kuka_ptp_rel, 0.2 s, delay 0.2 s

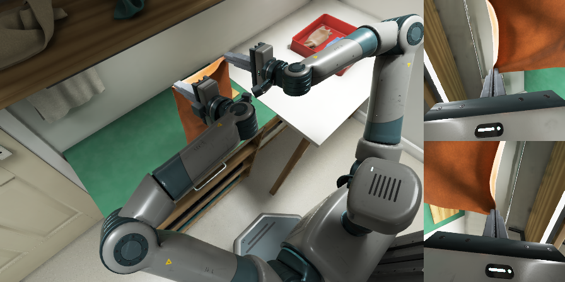R joints 147 30 -108 119 64 -75 4, 640 -102 386, 96 0 -30, 30 0 96, 2. L joints 129 32 -86 118 58 -91 -5, 641 103 388, 95 0 -30, -30 0 -95, 2. Torso joints 457. Base. Camera 202 372 903, 39 -35 -85, -67 -74 0

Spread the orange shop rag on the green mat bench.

R: PTP_REL {A1 -1.28, A2 -2.50, A3 -0.59, A4 -3.98, A5 -0.13, A6 1.36, A7 -0.82}
R: GRIP(0.0)
L: PTP_REL {A1 -1.12, A2 1.21, A3 -0.36, A4 -2.67, A5 -0.54, A6 2.51, A7 -3.00}
L: GRIP(0.0)
